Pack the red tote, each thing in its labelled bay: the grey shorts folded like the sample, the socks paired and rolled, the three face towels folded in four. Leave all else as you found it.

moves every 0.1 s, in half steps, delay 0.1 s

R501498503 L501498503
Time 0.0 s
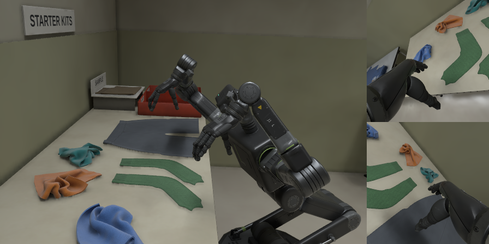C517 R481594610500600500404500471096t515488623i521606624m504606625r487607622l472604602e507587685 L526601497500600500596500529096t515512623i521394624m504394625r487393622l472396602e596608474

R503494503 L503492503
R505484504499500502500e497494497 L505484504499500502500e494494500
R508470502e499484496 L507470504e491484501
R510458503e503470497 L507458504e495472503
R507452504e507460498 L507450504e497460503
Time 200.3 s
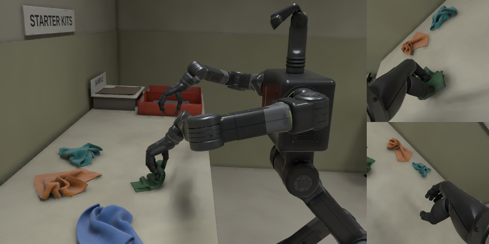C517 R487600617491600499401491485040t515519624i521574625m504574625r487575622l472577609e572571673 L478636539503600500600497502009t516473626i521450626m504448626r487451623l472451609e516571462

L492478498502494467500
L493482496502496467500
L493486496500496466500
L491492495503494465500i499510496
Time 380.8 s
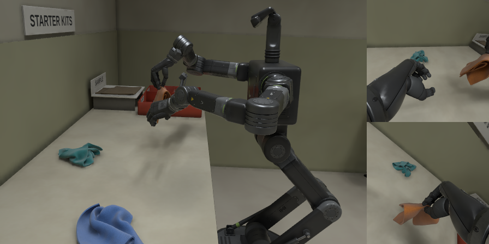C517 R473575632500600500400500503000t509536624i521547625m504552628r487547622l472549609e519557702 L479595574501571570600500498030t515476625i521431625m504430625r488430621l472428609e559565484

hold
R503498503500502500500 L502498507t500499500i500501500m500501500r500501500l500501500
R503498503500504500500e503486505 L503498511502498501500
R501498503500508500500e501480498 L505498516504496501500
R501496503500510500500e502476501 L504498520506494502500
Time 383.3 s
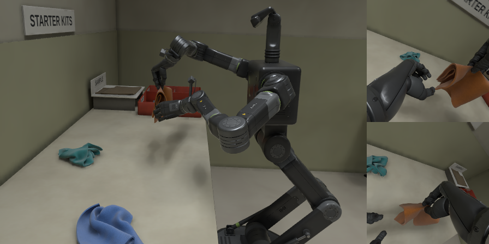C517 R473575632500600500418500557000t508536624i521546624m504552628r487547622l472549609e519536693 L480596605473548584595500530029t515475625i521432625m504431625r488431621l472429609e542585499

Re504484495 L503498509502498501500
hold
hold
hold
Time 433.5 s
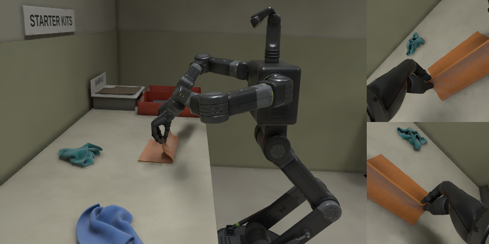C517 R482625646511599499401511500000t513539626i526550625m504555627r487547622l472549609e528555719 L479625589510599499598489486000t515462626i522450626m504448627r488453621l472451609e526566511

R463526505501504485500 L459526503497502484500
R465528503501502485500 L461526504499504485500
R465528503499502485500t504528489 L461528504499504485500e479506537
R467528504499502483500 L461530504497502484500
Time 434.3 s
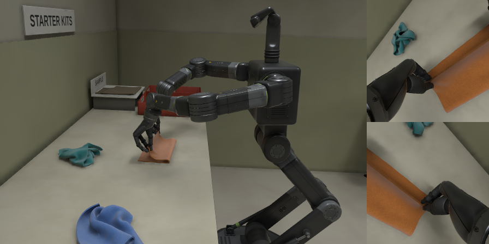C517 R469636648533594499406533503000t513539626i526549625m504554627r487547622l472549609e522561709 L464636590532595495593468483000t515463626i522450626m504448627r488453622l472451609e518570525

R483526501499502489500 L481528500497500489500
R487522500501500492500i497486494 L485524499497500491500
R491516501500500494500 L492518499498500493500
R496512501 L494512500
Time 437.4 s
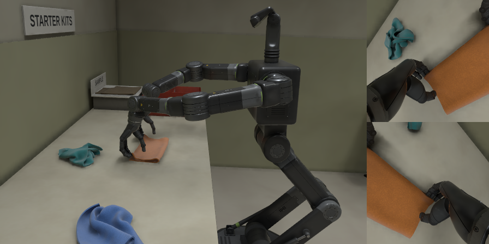C517 R458639648542591499409542503051t515515624i520582625m504580625r488578621l473580610e518564700 L452639590541591492589458483052t515485624i521417625m504419625r487421621l473419609e514573539

R499472508499484508500 L506466489504516508500t500499500
R499466508499480510500 L508460488503520509500
R501462511498476512500 L511460487505524512500i500501500e508478463
R502462507498472512500 L514464490505528512500
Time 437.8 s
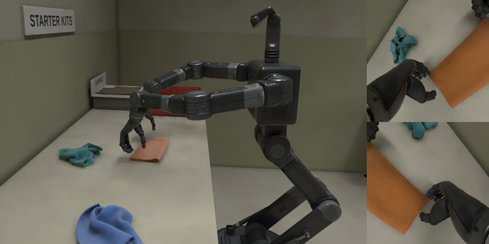C517 R458635650538593502408538494048t515516624i520578626m504579625r488578621l473580610e519562703 L452634588536593490589463474049t515485624i521421625m504421625r487421621l473419609e515570533

R504468506498468514500 L515470494506532513500
R504474501496464513500 L519476500507536511500
R505480497494462511500 L523482501508536509500
R506482494494462511500 L528484503508538509500
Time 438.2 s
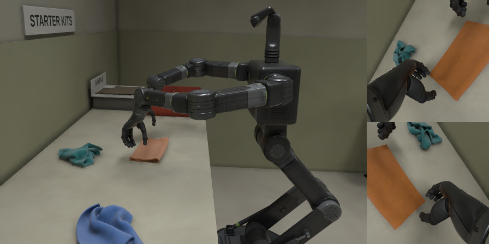C517 R457628651527596508408528471048t515516624i520578626m504579625r488578621l473580610e522560709 L455628587524596487583472452048t515485624i521422625m504421625r487421621l473419609e518568526

R509484490494462511500e508498515 L532486504510538509500
R510484489492462510500 L534486505510538509500
R511486487493462508500 L536488505508538507500
R509490486493462508500 L537488508508538507500
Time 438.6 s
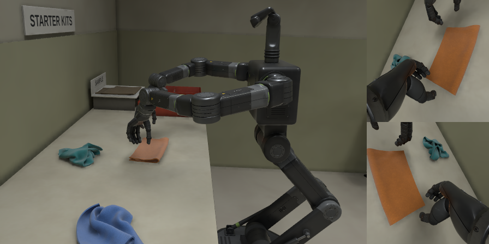C517 R458626649519598510417521448048t515516624i520578626m504579625r488578621l473580610e524560712 L460626588515598487570480431048t515485624i521422625m504421625r487421621l473419609e521569519

R509492486494462511500 L539492509508538507500
R509494484492462510500 L539494509508540507500
R510494482492462510500 L539496510508540507500e512506483
R509496480491462508500 L536498512509538505500
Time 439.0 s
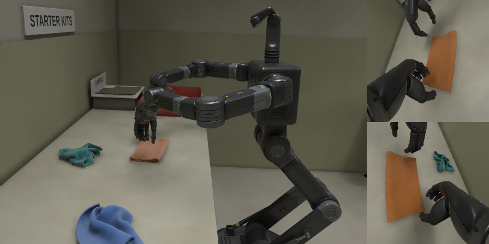C517 R460625646510599509432513428048t515516624i520578626m504579625r488578621l473580610e525562714 L467625590507599489551487415048t515485624i521422625m504421625r487421621l473419609e524571514

R507498477492462506500 L537500516510538503500
R507504471490460505500 L537502523510540501500
R507506466490460505500 L537506529510540501500
R506508462491462503500e487522475 L538510533510538501500
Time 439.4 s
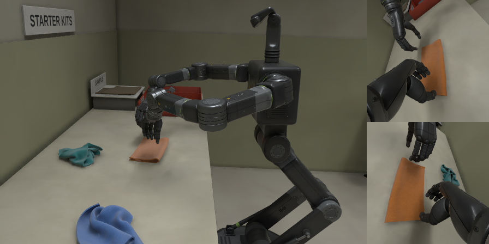C517 R460625641504600505452506412048t515516624i520578626m504579625r488578621l473580610e525566714 L473625593502600494527494404048t515485624i521422625m504421625r487421621l473419609e526573513

R507508458492464504500 L537510535510536501500
R507510460492466504500 L534510536508532501500
R506512462492470504500 L531510535508530501500
R505510466493474502500 L528510530506526502500
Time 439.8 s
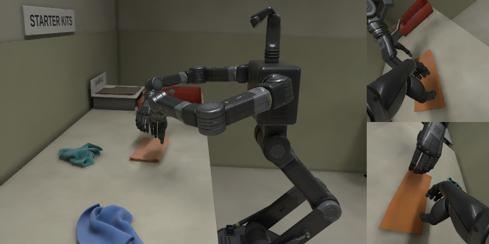C517 R461627634501600500474500403048t515516624i520578626m504579625r488578621l473580610e523571709 L480627600501600500505500400048t515485624i521422625m504421625r487421621l473419609e525577515

R504508470495480503500 L523508526506522502500
R504506476495484503500 L520504521504516501500
R503504484497488501500 L514504515503512499500
L510502509
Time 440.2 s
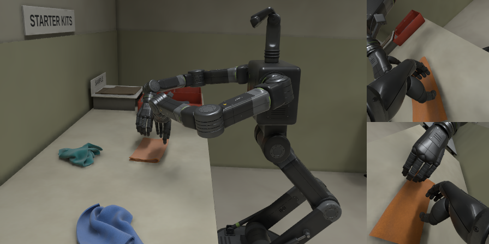C517 R461629628500600497487497401048t515516624i520578626m504579625r488578621l473580610e521574704 L484629605500600503491503400048t515485624i521422625m504421625r487421621l473419609e524580518

R501500496
hold
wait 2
R498502493 L496502507
R492506487 L491508514e491498516
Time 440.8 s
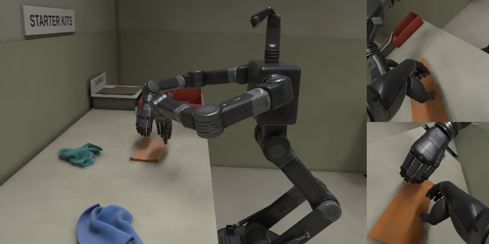C517 R461630627500600497489497401048t515516624i520578626m504579625r488578621l473580610e520575703 L484630606501600503489503401048t515485624i521422625m504421625r487421621l473419609e524581519

R483516475 L486516525502500501500
R478522472 L480522529
R476530469 L479532533
R477534474502500501500 L480536529
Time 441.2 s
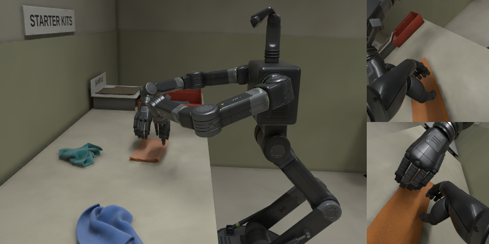C517 R459633624500600497489497401048t515516624i520578626m504579625r488578621l473580610e518577697 L481633610501600504489504401048t515485624i521422625m504421625r487421621l473419609e522581523

R482540479 L484540524
R486542485 L487540519
R491536489 L491536514
R496526494e497510478 L495528509
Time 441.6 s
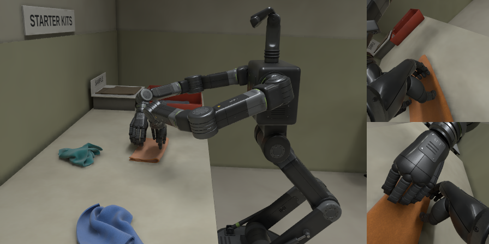C517 R455639620501600497489498401048t515516624i520578626m504579625r488578621l473580610e517581688 L478639614501600504489504401048t515485624i521422625m504421625r487421621l473419609e520586530

R499512497e498502487
Re498498493
L502498501
hold
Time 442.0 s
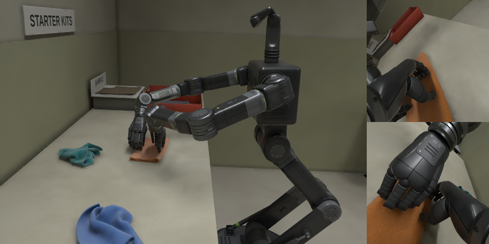C517 R453644618500600497489497401048t515516624i520578626m504579625r488578621l473580610e517582685 L477644616501600504489504401048t515485624i521422625m504421625r487421621l473419609e520587532

R502498501
hold
hold
R502498501 L499496502
hold
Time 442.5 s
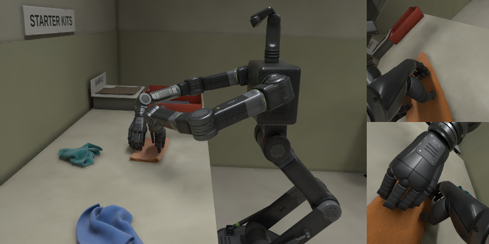C517 R453644618500600497489498401048t515516624i520578626m504579625r488578621l473580610e517582685 L477644616501600504489504401048t515485624i521422625m504421625r487421621l473419609e520588532

hold
hold
R502502501 L503502499
R502506501 L503506499
R502510501 L503510499
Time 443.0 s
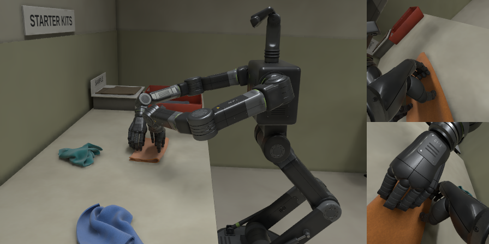C517 R453644619500600497489497401048t515516624i520578626m504579625r488578621l473580610e517582685 L476644616501600504489504401048t515485624i521422625m504421625r487421621l473419609e520587532

R502510501 L502510501
L502508501
Rt499499501i501500500
hold
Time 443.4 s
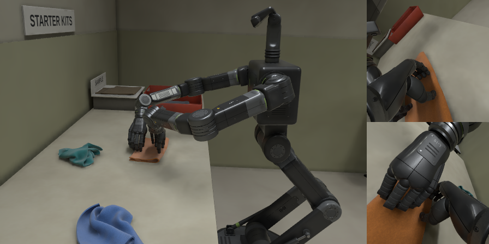C517 R453645618500600497489497401048t515516624i521578626m504579625r488578621l473580610e517583684 L476645616500600504489504401048t515485624i521422625m504421625r487421621l473419609e520588532

Lt500501501
hold
Rt500505500i500495500m500495501r500495500l500497500 Lt500495500i500505500m500505500r500505500l500506500
hold
Rt500505500i500495500m500495500r500495500l500497500 Li500505500m500505500r500505500l500506500
